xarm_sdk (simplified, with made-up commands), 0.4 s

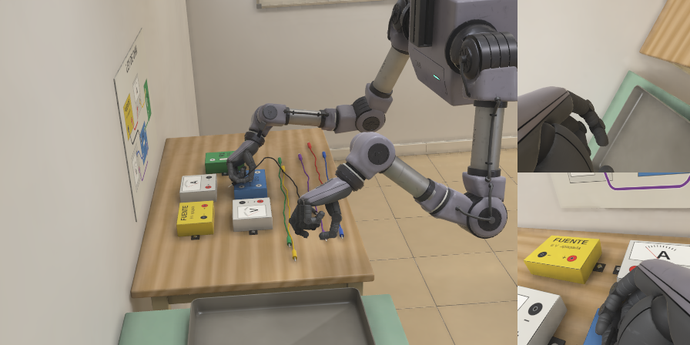R 539 -261 49, -8 64 -77, 99 -5 -15, 0, tips 12 45 107, 21 46 108, 5 44 71, -11 40 63, -27 37 57. L 461 360 207, 21 38 -90, -96 24 -12, 10, tips 16 -29 108, 22 -64 110, 5 -44 74, -11 -40 66, -27 -38 60. Base. Camera 704 1511 918, -11 -90 -42, -99 14 -6
right.set_servo_cartesian([538.9, -261.5, 48.8, -168.8, -38.6, 79.9])
right.set_gripper_position(0)
right.move_thumb(11.8, 45.1, 106.8)
right.move_index(20.8, 46.1, 108.2)
right.move_middle(5.0, 43.9, 70.6)
right.move_ring(-11.4, 40.4, 62.9)
right.move_little(-27.1, 37.5, 57.0)
left.set_servo_cartesian([461.3, 359.7, 207.0, -172.6, 24.8, -101.0])
left.set_gripper_position(91)
left.move_thumb(15.6, -28.7, 108.5)
left.move_index(22.4, -64.1, 109.7)
left.move_middle(5.0, -43.9, 74.2)
left.move_ring(-11.3, -39.9, 66.1)
left.move_little(-27.0, -37.7, 59.9)
base.move(0.0, 0.0, 0.0)

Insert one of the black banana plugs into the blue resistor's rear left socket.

right.set_servo_cartesian([536.8, -260.9, 49.1, -168.8, -38.6, 79.8])
right.move_thumb(17.1, 57.6, 100.1)
right.move_index(19.8, 34.5, 99.5)
right.move_middle(5.0, 44.1, 65.7)
right.move_ring(-11.4, 40.4, 58.8)
right.move_little(-27.1, 38.0, 53.7)
left.set_servo_cartesian([461.3, 359.9, 207.1, -172.6, 24.8, -101.0])
left.set_gripper_position(93)
left.move_thumb(15.5, -28.2, 107.9)
left.move_index(22.5, -63.5, 109.7)
left.move_middle(5.0, -43.7, 74.6)
left.move_ring(-11.3, -39.9, 66.0)
left.move_little(-27.1, -37.7, 60.0)
base.move(-0.1, 0.0, 0.0)
